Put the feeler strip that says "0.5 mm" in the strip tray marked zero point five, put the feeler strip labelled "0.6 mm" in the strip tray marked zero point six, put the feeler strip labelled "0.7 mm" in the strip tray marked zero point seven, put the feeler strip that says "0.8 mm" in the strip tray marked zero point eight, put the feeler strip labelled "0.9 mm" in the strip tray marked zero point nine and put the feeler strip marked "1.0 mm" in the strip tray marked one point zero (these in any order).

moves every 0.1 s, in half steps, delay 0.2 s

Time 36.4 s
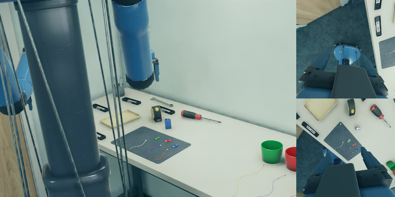C522 R483653674500600500598500519094e482619598 L380661648500600500598500519094e377622571

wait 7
B502501496
B505504489
B508507482
B512509476
B515511470
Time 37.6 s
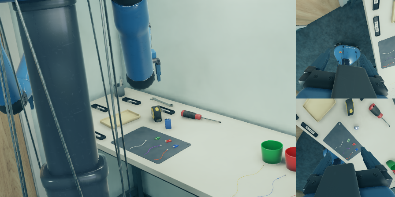C522 R486653673500600500599500515094e482619598 L383661652500600500599500515094e377622574

B518513463
B521515457
B524517451
B526519446
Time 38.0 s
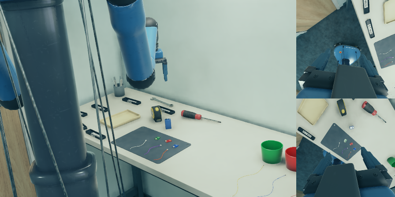C522 R496653674500600500600500503094e483619599 L391661665500600500600500503094e376622587

B528520441
B531521437
B533523434
B534524431
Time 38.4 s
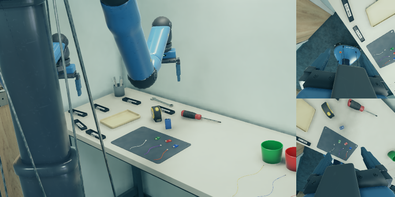C522 R509653671500600500599500487094e485619599 L404661679500600500599500487094e377622607

B536524428
B537524426
B537525425
B537526424
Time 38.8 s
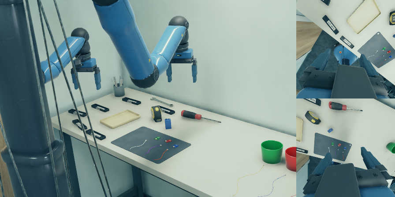C522 R526653665500600500594500466094e487619600 L425661696500600500594500466094e383622631

B538526424
B537525425
R500500500 L500500500 B536524427
B535524429
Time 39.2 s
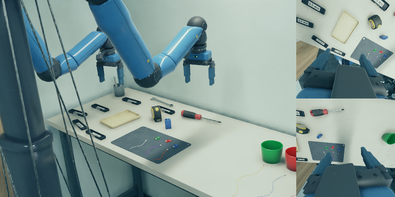C522 R542653655500600500584500445094e489619601 L451661708500600500584500445094e395622654

B534523431
B532522434
B530521438
B528520443
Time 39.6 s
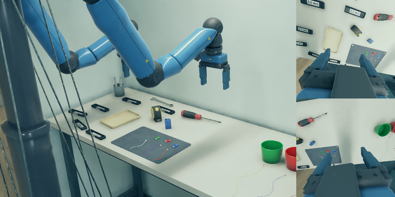C522 R554653642500600500570500429094e491619600 L476661713500600500570500429094e410622673

B525518448
B522516453
B520514458
B517513465
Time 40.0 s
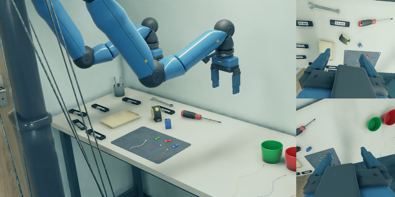C522 R562653629500600500556500417094e492619600 L498661714500600500556500417094e425622684

B514511472
B511508478
B507505484
B504503491
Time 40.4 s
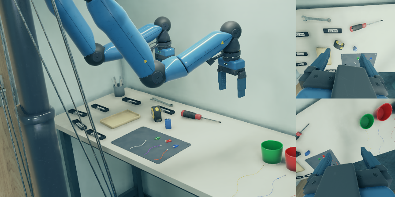C522 R565653623500600500549500413094e493619600 L509661712500600500549500413094e434622690

hold
hold
hold
hold
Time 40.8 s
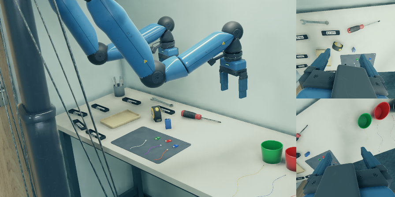C522 R565653622500600500549500413094e493619599 L510661712500600500549500413094e435622691

hold
L487504522502496499460
L472506544505492496460
L456508566506488495460
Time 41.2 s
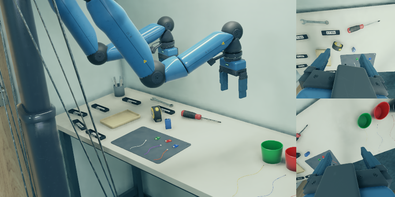C522 R566653622500600500549500413094e493619599 L508662715501600501550500414094e434623691

L445510583509486492500
L438512594511484491460
L435512599511482491460
L432512602512482490460
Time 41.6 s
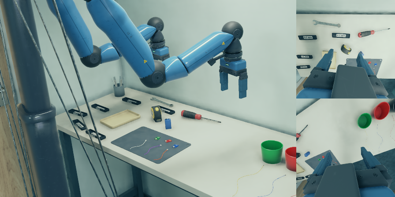C522 R565653622500600500549500413094e493619599 L497664731506600507558502419061e425625693

L432512602514482491500
L430512600514482491500
L429512602515482490500
L429512602515482490500
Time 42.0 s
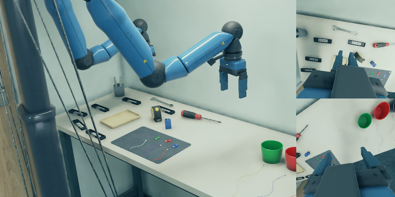C522 R565653622500600500549500413094e493619599 L482666753511598516569504428021e416627693

L429512602515482490500
L427514603517480489500
L427514603517480489500
L427516600518480487500
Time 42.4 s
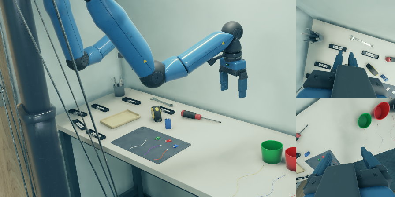C522 R565653622500600500549500413094e493619599 L464670778517594530580505441021e411628694

L429516599518480487500
L434520592518480487500
L443524582518482485500
L458532564517484486500
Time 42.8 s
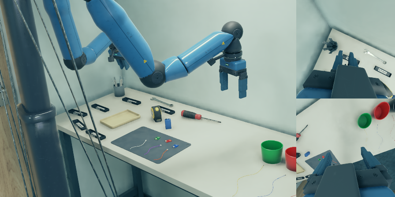C522 R565653622500600500549500413094e493619599 L449674799520587545588503454021e408628698

L473534549515484487500
L486530530511488491500
L497524515
L502514506
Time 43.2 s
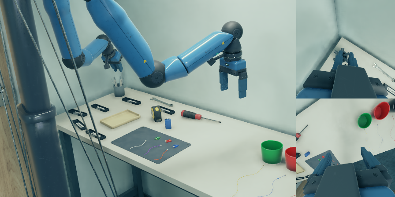C522 R565653622500600500549500413094e493619599 L443681808522581554593500462021e407627700

L501506502
hold
L502502499
hold
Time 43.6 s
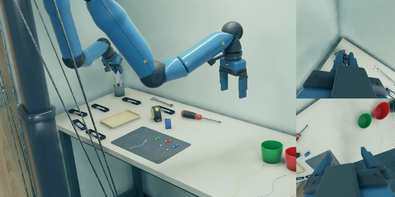C522 R565653622500600500549500413094e493619599 L443683809522581554593500462021e407627700

L500500500
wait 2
L499516508
L499534514502500499500
L499540517
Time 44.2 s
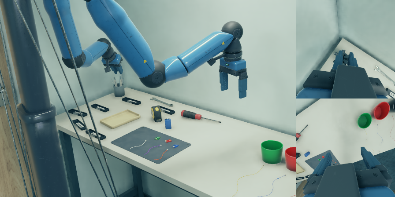C522 R565653622500600500549500413094e493619599 L443684809522581554593500462021e407627701

L499538514
L499530508
L501520504
hold
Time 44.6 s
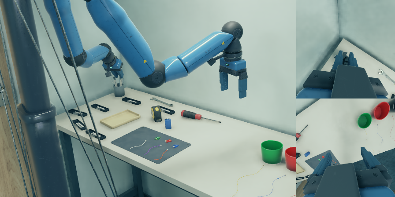C522 R565653622500600500549500413094e493619599 L443693812523581555593500462021e408626705

hold
L499500498
L499500498500500500486
L500500500
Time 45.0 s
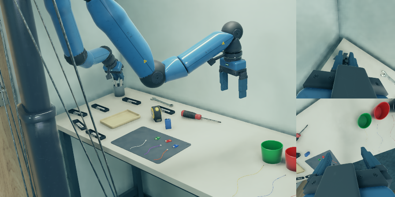C522 R565653622500600500549500413094e493619599 L443694812523580555593500462021e408626706

hold
hold
hold
hold
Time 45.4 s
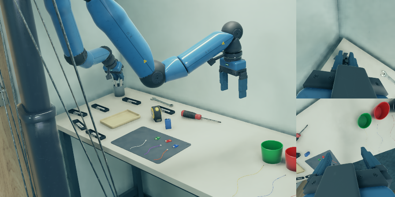C522 R565653622500600500549500413094e493619599 L443694812523580555593500462013e408626706

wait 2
L500474500
L500444500
L500414500
L499396496498498501500
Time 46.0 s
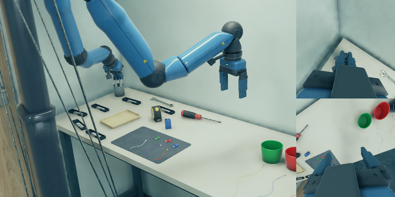C522 R565653622500600500549500413094e493619599 L444690812523580555593500462012e408626705

L495398481487488500500
L488412461475478498500
L474450428459470495500
L461488397447466493500
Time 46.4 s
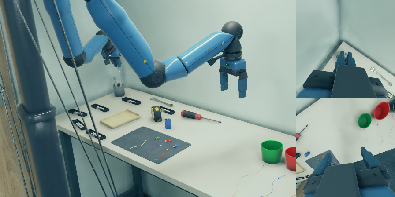C522 R565653622500600500549500413094e493619599 L442667808519585549596496471012e408626703

L448514382444466492500
L438528380444468492500
L435540379447470493500
L438548382451472494500
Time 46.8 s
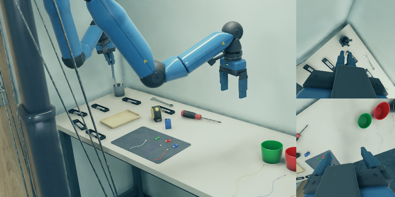C522 R565653622500600500549500413094e493619599 L433667787515596522599485496012e405628698

L439554387452474496500
L440558391456474498500
L441562396460474499500
L443566399463476500500
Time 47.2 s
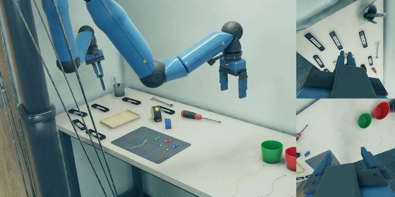C522 R565653622500600500549500413094e493619599 L418679759520597487595484525012e401629688

L447564409466478500500
L450562419470480502500
L458554431474484503500
L466542447479488502500
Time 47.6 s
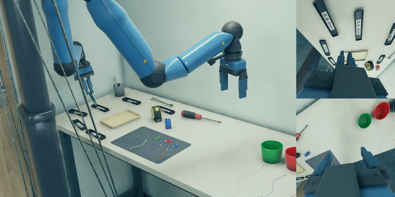C522 R565653622500600500549500413094e493619599 L407693739524591466589493544012e401629680

L476530462486492502500
L484520474490494501500
L493510485
L498504494497498500500
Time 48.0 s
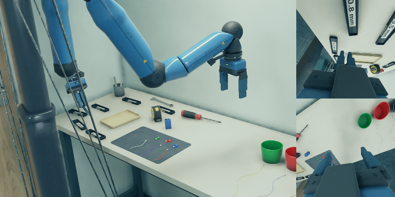C522 R565653622500600500549500413094e493619599 L401700730527586457586499551012e401629679

L499500498498500501500
L497500500
hold
L500500500
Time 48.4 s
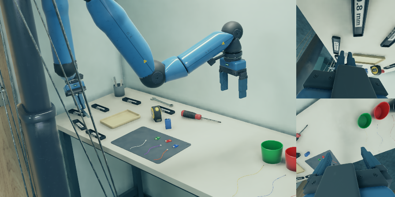C522 R565653622500600500549500413094e493619599 L401701729526586456586500552012e401629679

hold
hold
L490502488
L479508476
L474518469
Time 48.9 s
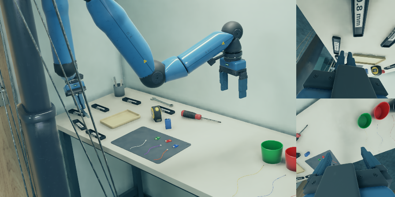C522 R565653622500600500549500413094e493619599 L400701728526586456586500552012e402629679

L476524471
L481528477
L488528486
L493522495
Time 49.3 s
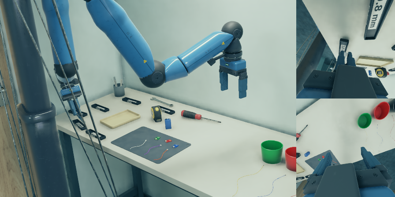C522 R565653622500600500549500413094e493619599 L395706722527586456586500552012e403629676

L497516500
L500508500
hold
hold
